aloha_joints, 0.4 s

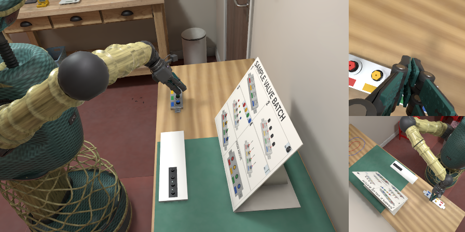R joints 124 12 70 116 82 64 93, 632 183 57, 51 14 -85, 25 -97 0, 2. Torso joints 420. Base. Camera 839 -838 766, -18 75 -64, 98 15 -10
[2.165, 0.211, 1.230, 2.033, 1.424, 1.122, 1.628, 0.02, 0.420, 0.000, 0.000, 0.000]

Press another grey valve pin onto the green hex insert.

[2.158, 0.207, 1.222, 2.034, 1.410, 1.118, 1.637, 0.00, 0.420, 0.000, 0.000, 0.000]
